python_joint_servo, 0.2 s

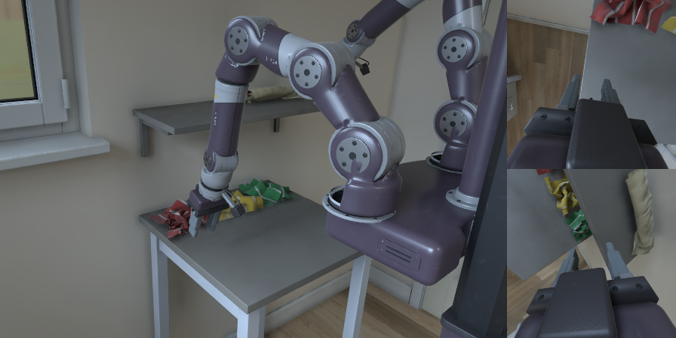R joints 1 12 -8 125 14 16 -89, 502 -180 1179, 58 6 -81, 80 -25 55, 54. L joints 10 40 24 107 -22 -11 10, 469 248 879, 34 -1 -94, -3 -100 0, 42. Torso joints 769. Base. Camera -332 803 1407, 70 -63 -35, -66 -75 5
right.servo_j([0.014, 0.211, -0.146, 2.183, 0.239, 0.280, -1.559])
right.gripper.move(0.054)
left.servo_j([0.182, 0.704, 0.416, 1.863, -0.389, -0.196, 0.178])
left.gripper.move(0.042)
torso.move(0.769)
base.move(0.000, 0.000, 0.000)

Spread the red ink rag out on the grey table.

right.servo_j([-0.037, 0.211, -0.086, 2.257, 0.394, 0.180, -1.539])
right.gripper.move(0.052)
left.servo_j([0.186, 0.724, 0.417, 1.837, -0.391, -0.218, 0.170])
